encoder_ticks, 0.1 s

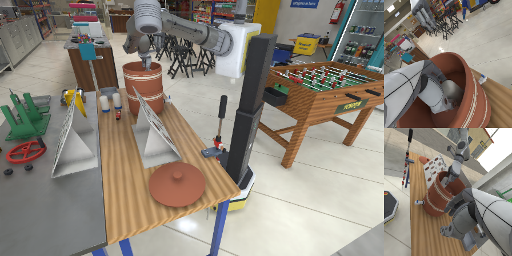R joints 81 32 -55 61 -69 84 119, 645 18 1189, 0 0 -100, -27 96 0, 36, tips 14 25 134, 25 77 136, 6 77 136, -11 43 71. L joints 97 96 -118 116 -60 27 146, 501 310 1090, 0 0 -100, -65 76 0, 27, tips 14 -22 134, 15 -83 135, 7 -48 74, -11 -44 65. Torso joints 812. Base. Camera -402 1214 1481, 44 -72 -54, -84 -54 4
2967,2412,1426,2747,1260,3003,3401,36,14,25,134,25,77,136,6,77,136,-11,43,71,3154,3139,711,3369,1363,2354,3705,27,14,-22,134,15,-83,135,7,-48,74,-11,-44,65,812,0,0,2048

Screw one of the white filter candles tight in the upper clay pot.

2967,2413,1426,2748,1260,3003,3401,36,15,25,134,25,77,135,6,77,136,-11,43,71,3153,3140,712,3370,1366,2356,3701,12,16,-47,128,19,-57,129,7,-48,71,-11,-45,63,812,0,0,2048
